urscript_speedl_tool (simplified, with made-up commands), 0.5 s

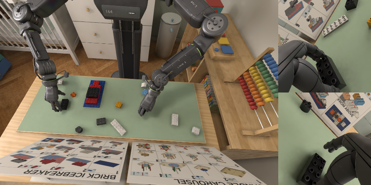R -416 649 317, 0 100 0, 4 0 -100, 81, tips 13 -11 103, 20 88 105, 6 90 105, -9 34 55, -18 33 50. L 47 642 284, 0 100 0, 52 0 85, 57, tips 13 -7 105, 20 -77 106, 5 -77 105, -8 -34 51, -17 -33 46. Base. Camera 700, 2 86 51, 100 -3 0

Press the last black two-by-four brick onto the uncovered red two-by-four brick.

right: speedl(in_tool([0.000, -0.001, 0.001, 0.00, 0.00, 0.00]), a=5)
right: rq_move(0)
right: set_thumb([0.000, 0.000, 0.000])
right: set_index([0.000, 0.000, 0.000])
right: set_middle([0.000, 0.000, 0.000])
right: set_ring([0.000, 0.000, 0.000])
right: set_little([0.000, 0.000, 0.000])
left: speedl(in_tool([0.255, -0.130, -0.031, -0.01, 0.00, 1.10]), a=5)
left: rq_move(121)
left: set_thumb([0.000, 0.000, 0.000])
left: set_index([0.000, 0.000, 0.000])
left: set_middle([0.000, 0.000, 0.000])
left: set_ring([0.000, -0.001, -0.006])
left: set_little([-0.001, -0.002, -0.003])
set_base([0.000, 0.000, 0.000])
